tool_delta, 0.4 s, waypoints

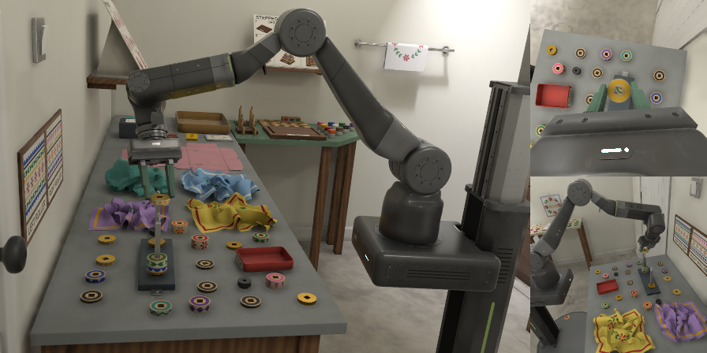R -201 388 1122, 24 85 -48, -90 0 -44, 43. Base. Camera 592, 2 28 96, 100 -8 0

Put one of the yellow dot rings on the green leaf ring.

R505507517497501504490 B500500500
